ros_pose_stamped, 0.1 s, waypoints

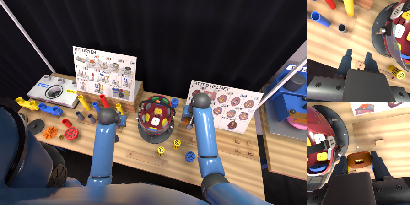R 521 -72 232, 13 6 -99, 3 -100 -5, 55. L 408 281 233, 33 7 -94, 20 -98 0, 32. Base. Head 14 56. Camera 99 18 971, 54 14 -83, 25 -97 0
right_pose: {position: {x: 0.5208, y: -0.0720, z: 0.2316}, orientation: {x: -0.997, y: -0.014, z: -0.065, w: 0.027}}
right_gripper: {position: 0.0548}
left_pose: {position: {x: 0.4083, y: 0.2815, z: 0.2327}, orientation: {x: -0.980, y: -0.098, z: -0.171, w: 0.018}}
left_gripper: {position: 0.0317}
base: {forward: 0.0000, left: 0.0000, turn_left: 0.000}
head: {pan: 0.250, tilt: 0.976}

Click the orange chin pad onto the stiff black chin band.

right_pose: {position: {x: 0.5397, y: 0.0154, z: 0.2916}, orientation: {x: -0.997, y: -0.010, z: -0.073, w: 0.029}}
right_gripper: {position: 0.0450}
left_pose: {position: {x: 0.4089, y: 0.2820, z: 0.2337}, orientation: {x: -0.980, y: -0.098, z: -0.172, w: 0.017}}
base: {forward: 0.0003, left: 0.0000, turn_left: 0.000}
head: {pan: 0.233, tilt: 0.982}
